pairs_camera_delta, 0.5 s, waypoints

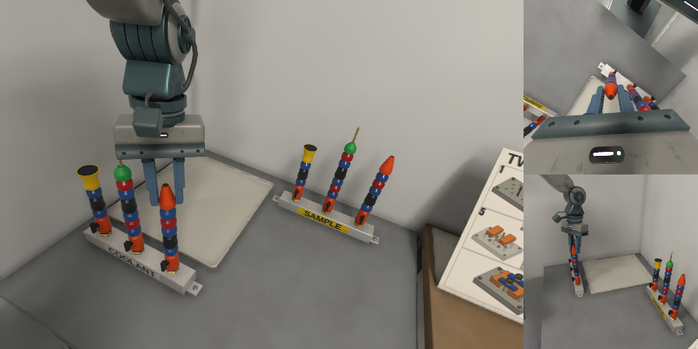R -145 32 423, -9 88 47, -96 5 -29, 25. Base. Camera 1335, 14 -79 -60

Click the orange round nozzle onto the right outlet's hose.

position x=-1 y=+5 z=+4 grip=-25 | base forward=+0 left=+0 turn_left=+0.0
